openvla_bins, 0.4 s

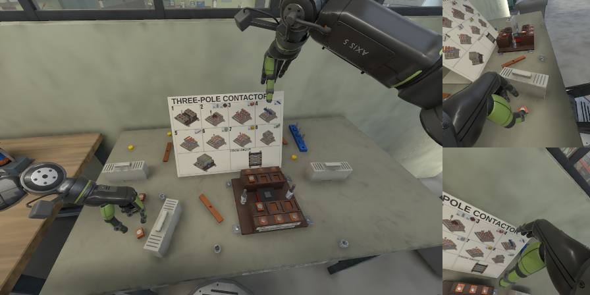R 134 -172 482, 0 72 69, 9 -69 72, 96, tips 15 -12 123, 21 106 124, 4 106 125, -13 107 122, -28 104 102. L -243 211 456, 22 90 37, -86 36 -36, 19, tips 15 -23 124, 15 -71 126, 6 -43 74, -10 -40 66, -21 -39 60. Base. Camera 537, 0 -72 -70

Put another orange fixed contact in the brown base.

128 128 128 128 128 128 255 128 128 128 128 128 128 128 128 128 128 128 128 128 128 128 127 131 128 128 129 129 50 128 128 128 128 128 128 128 128 128 128 128 128 128 128 128 128 128 128
